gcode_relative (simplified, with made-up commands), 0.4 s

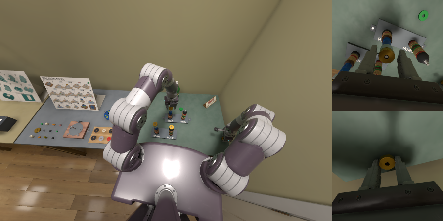R 365 -408 17, 1 -21 -98, 100 1 1, 33. L 473 61 185, 0 0 -100, 30 -95 0, 46. Base. Camera 10 11 908, 51 10 -86, 18 -98 0

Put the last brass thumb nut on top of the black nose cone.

T1 G91 G1 X0.7 Y2.3 Z13.5 A0.1 B0.1 C0.0 S27.2
T2 G91 G1 X0.0 Y0.4 Z13.0
